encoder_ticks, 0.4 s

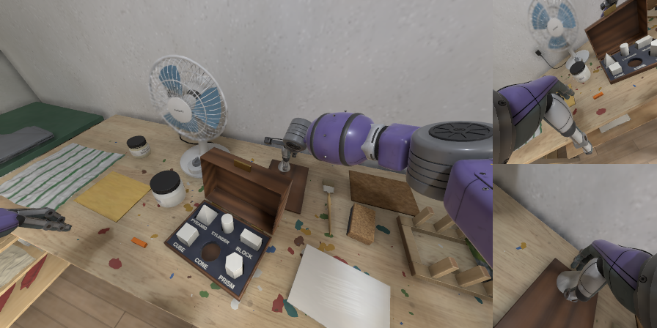R joints 101 24 -108 64 -126 51 -105, 666 -150 194, 0 0 -100, 97 -23 0, 46, tips 15 16 124, 24 77 125, 7 77 125, -10 40 66. L joints 25 141 -59 137 66 14 33, 272 389 325, 0 0 -100, -96 29 0, 96, tips 15 12 123, 21 -106 124, 4 -106 125, -13 -107 122. Torso joints 483. Base. Head 0 43. Camera 142 0 671, 73 0 -68, 0 -100 0
3199,2318,824,2772,613,2630,848,46,15,16,124,24,77,125,7,77,125,-10,40,66,2333,3652,1377,3605,2802,2203,2420,96,15,12,123,21,-106,124,4,-106,125,-13,-107,122,483,0,0,2048,2049,2539

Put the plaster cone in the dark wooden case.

3199,2318,824,2772,613,2631,848,31,15,24,124,24,68,125,7,69,125,-10,41,66,2333,3652,1377,3605,2802,2203,2420,96,15,12,123,21,-106,124,4,-106,125,-13,-107,122,483,0,0,2048,2049,2539
